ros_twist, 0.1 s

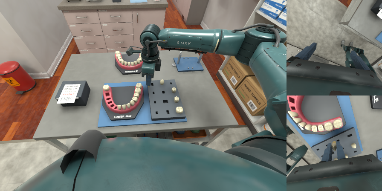R 486 -191 983, -1 0 -100, 88 -48 0, 15. L 366 443 1153, 0 0 -100, 0 -100 0, 110. Base. Head -20 52. Camera 100 -25 1408, 58 -21 -79, -34 -94 0

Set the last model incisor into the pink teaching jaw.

right_twist: {linear: {x: -0.052, y: 0.233, z: -0.008}, angular: {x: 0.00, y: 0.01, z: -0.31}}
right_gripper: {position: 0.000}
left_twist: {linear: {x: 0.000, y: 0.000, z: 0.000}, angular: {x: 0.00, y: 0.00, z: 0.00}}
left_gripper: {position: 0.110}
cmd_vel: {linear: {x: 0.000, y: 0.000}, angular: {z: 0.00}}
head: {pan: 0.00, tilt: 0.00}
